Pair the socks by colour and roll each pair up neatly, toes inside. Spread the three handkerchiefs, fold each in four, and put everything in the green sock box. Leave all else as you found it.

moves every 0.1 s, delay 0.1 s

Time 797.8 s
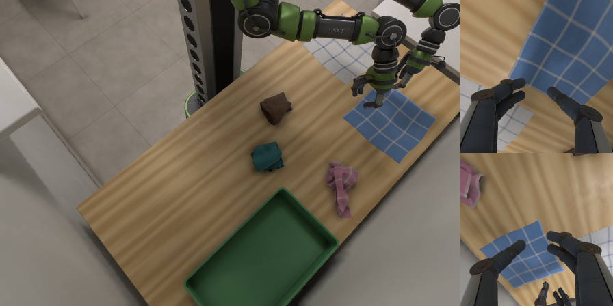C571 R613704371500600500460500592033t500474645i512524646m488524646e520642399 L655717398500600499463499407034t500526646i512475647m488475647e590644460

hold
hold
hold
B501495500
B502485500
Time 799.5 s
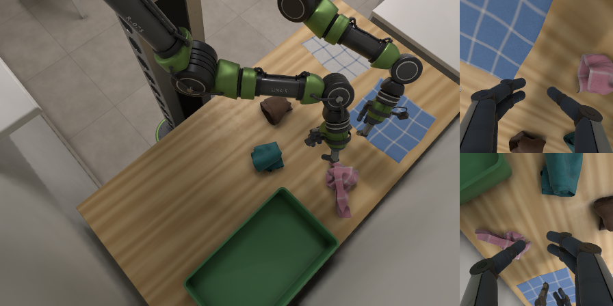C571 R571704323500600500461500592033t500474645i512524646m488524646e479642351 L613717349500600500463500407034t500526646i512475647m488475647e548644412

B506449500
B504457500
B503467500
B502477500
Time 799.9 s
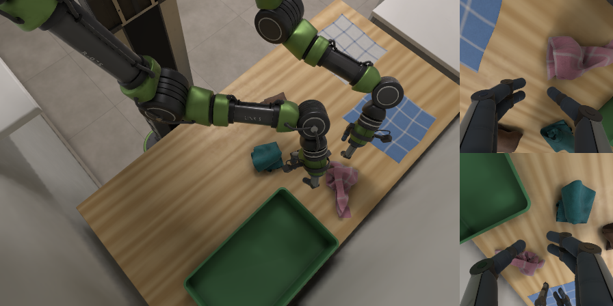C571 R556704306500600500461500592033t500474645i512524646m488524646e464642334 L598717332500600500463500407034t500526646i512475647m488475647e533644395

B502488500
hold
hold
hold
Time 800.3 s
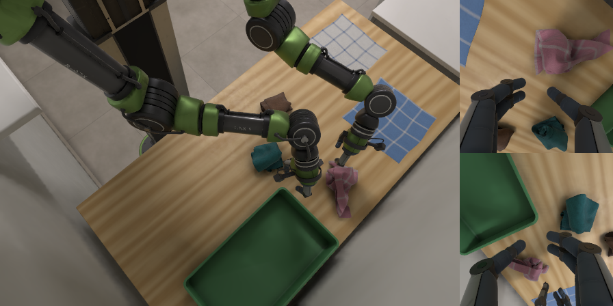C571 R552704301500600500461500592033t500474645i512524646m488524646e460642329 L594717327500600500463500407034t500526646i512475647m488475647e529644391

hold
hold
hold
hold
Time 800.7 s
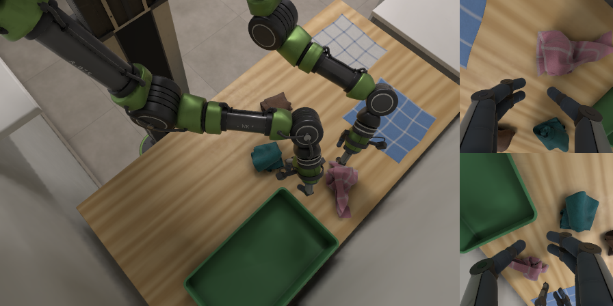C571 R553704302499600499461500592033t500474645i512524646m488524646e460642329 L595717328500600499463499407034t500526646i512475647m488475647e530644391

hold
hold
L500503501500502500500t500497500i500504500m500503500
L501507501500504500500t500494498i500504499m500504499
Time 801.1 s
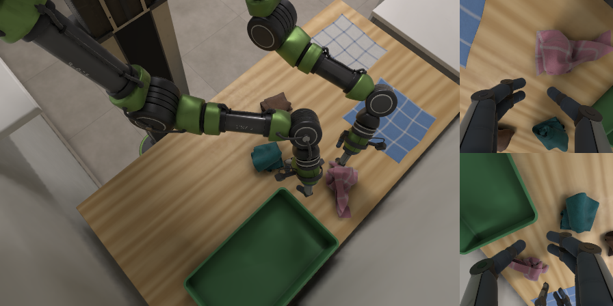C571 R553704301500600500461500592033t500474645i512524646m488524646e460642329 L594717328500600500463500407034t500526646i512475647m488475647e529644391

L502513501500506500500t500497500i500503500m500503500
L504517501500508500500t500494498i500504499m500504499
L504521501500510500500t500501500i500499500m500499500
L505523500500511499500i500500501m500499500
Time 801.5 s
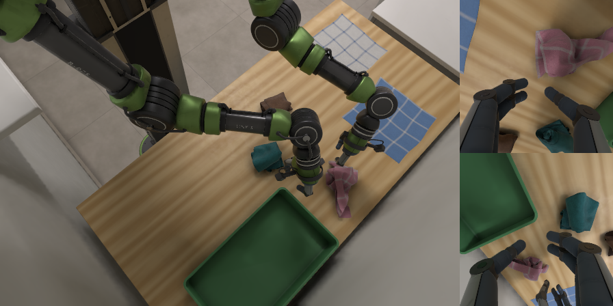C571 R553704302500600500461500592033t500474645i512524646m488524646e460642329 L596722328500600500456499410023t500520644i512479646m488479646e534642388

L504525500500511499500i500499501m500499501
L503525499500510500500t500501501
L502524499500508500500
L501522498500506500500
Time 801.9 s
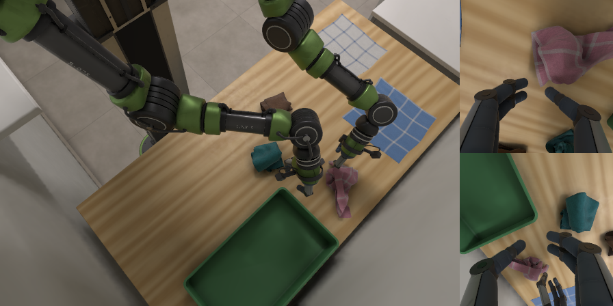C571 R553704302500600500461500592033t500474645i512524646m488524646e460642329 L597730328500600500446500416027t500522645i512478647m488478647e539639385

L500518499500505500500
L499513499
L499507500500502499500
hold
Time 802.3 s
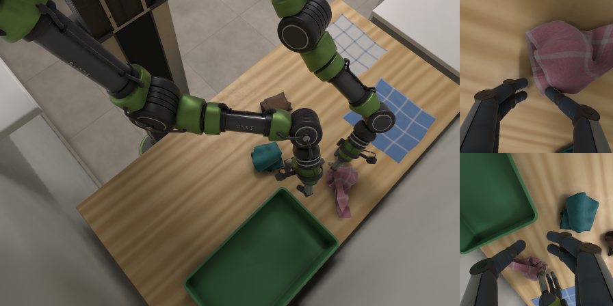C571 R553704302500600500461500592033t500474645i512524646m488524646e460642329 L598737327499600500441499420027t500522645i512478647m488478647e548632380

R498499500
hold
hold
hold
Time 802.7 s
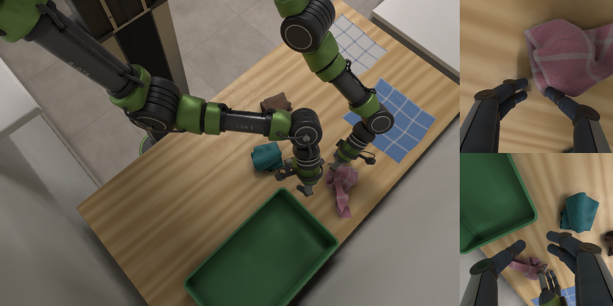C571 R552704301499600500461500592033t500474645i512524646m488524646e460642329 L598738327500600500440500420027t500522645i512478647m488478647e548632380

L498499500
hold
L498500500
L498501500
L498502500
L499502500
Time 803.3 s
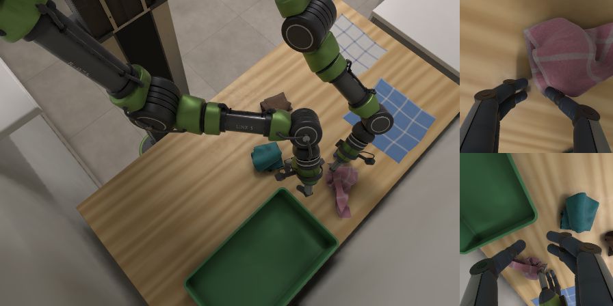C571 R553704301500600500461500592033t500474645i512524646m488524646e460642329 L598739327500600500440500420027t500522645i512478647m488478647e549631379

L499501500
L498501501
L498501501
hold
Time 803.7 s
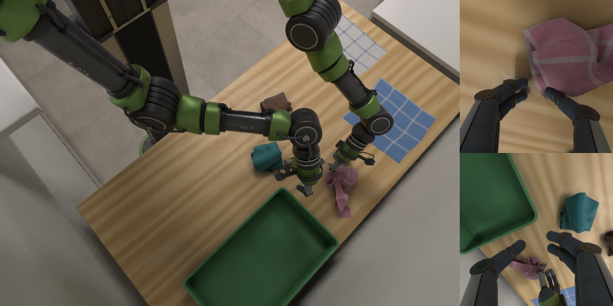C571 R552704302500600500461500592033t500474645i512524646m488524646e460642329 L598739327500600500440500420027t500522645i512479647m488479647e551630378

hold
hold
hold
Lt500495500i500505500m500505500
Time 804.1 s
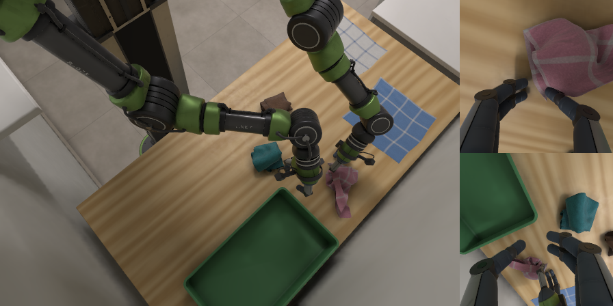C571 R552704302500600500461500592033t500474645i512524646m488524646e460642329 L598739327500600500440500420027t500522645i512479647m488479647e552629377

hold
L497500501t500495500i500505500m500505500
Lt500495500i500505500m500505500
Lt500495500i500505500m500505500
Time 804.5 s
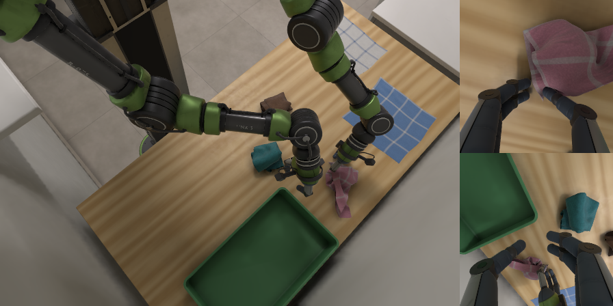C571 R553704301500600500461500592033t500474645i512524646m488524646e460642329 L598739327500600500440500420017t500518645i512484647m488483647e551629378

L497501502t500495500i500505500m500505500
Lt500495500i500505500m500505500
Lt500495500i500505500m500505500
Lt500495500i500505500m500505500
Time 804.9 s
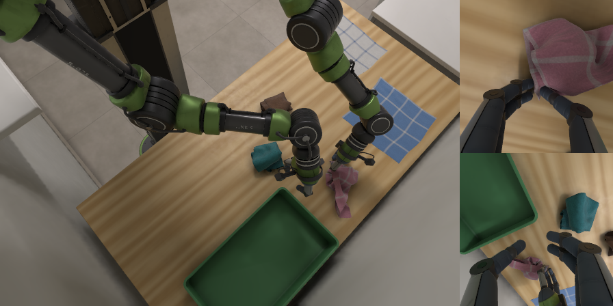C571 R552704301500600500461500592033t500474645i512524646m488524646e460642329 L598739327500600499440500420006t500513646i512489647m488489647e551629378

Lt500495500i500506500m500505500
Lt500495500i500506500m500505500
Lt500495500i500506500m500505500
Lt500501500i500506500m500506500
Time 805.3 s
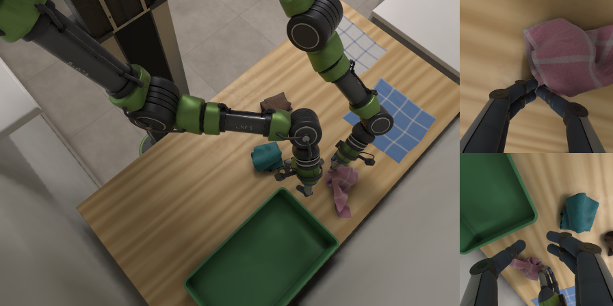C571 R552704301500600500461500592033t500474645i512524646m488524646e460642329 L598739327500600499440500420000t500508645i512495647m488494647e551629378

L497501502t500501500m500506500
Lt500490495i500509496m500508496
L496501501t500479490i500514492m500514492
Lt500473484i500520488m500519488
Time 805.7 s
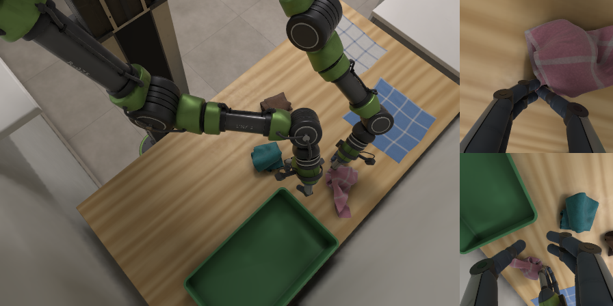C571 R553704302500600500461500592033t500474645i512524646m488524646e460642329 L599739327500600500440500420000t500509645i512498647m488497647e551630378

L497500501t500475485
Li500519489
Lt500476486m500518490
L497500501
L497501501
hold
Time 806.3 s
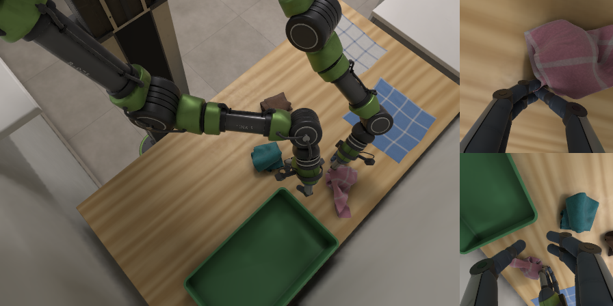C571 R552704302500600500461500592033t500474645i512524646m488524646e460642329 L598739327500600500440500420000t500506644i512498646m488497646e551630378

hold
hold
L497500501
hold
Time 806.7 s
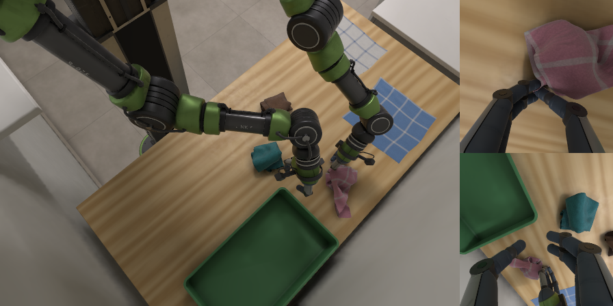C571 R552704302500600500461500592033t500474645i512524646m488524646e460642329 L598739327500600500440500420000t500506644i512498646m488497646e551629377

hold
L497501501
hold
hold
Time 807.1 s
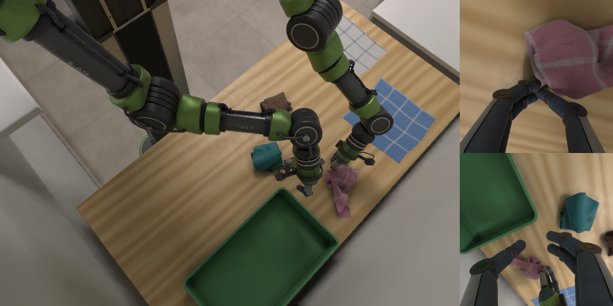C571 R552704302500600500461500592033t500474645i512524646m488524646e460642329 L598739327500600500440500420000t500506644i512498646m488497646e551629377

hold
R498499499 L498496500
R496498498 L497490500
R493497497500501500500 L497481500
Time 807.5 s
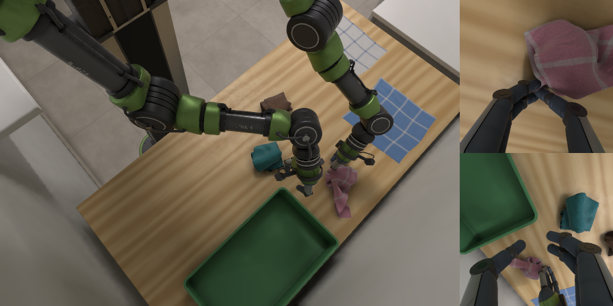C571 R552704301500600500461500592033t500474645i512524646m488524646e460642329 L598739327500600500440500420000t500506644i512498646m488497646e550631378

R490496496 L497473501500499500500
R488495495 L497467501
R487494494500501499500 L497465501501498500500
R487495493 L497464500
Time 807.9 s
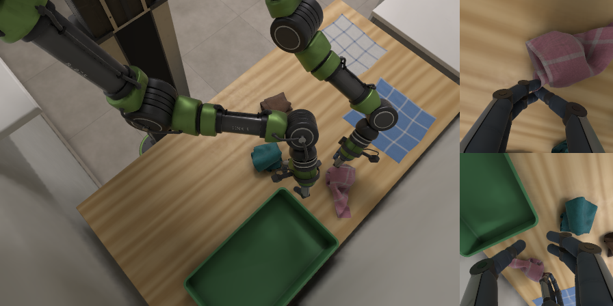C571 R550703300500600500462500592033t500474645i512524646m488524646e458643329 L598730327500600500441500419000t500506644i512498646m488497646e543637383

R486495492500502500500 L497465500
R486495491 L497465499500499501500
R485495491500502500500 L497465499
R484495491501501499500 L497464499498498500500
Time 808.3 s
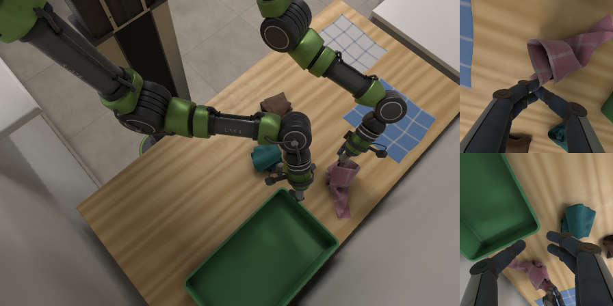C571 R545701297500600500463500593033t500474645i512524646m488524646e453645328 L597717327500600500442500418000t500506644i512498646m488497646e536641387

R484494490501501498500 L497464500496497499500
R482495489501502498500 L496464500494496499500
R481494488501502497500 L496464500493496499500
R480494487501502497500 L496464499492496499500
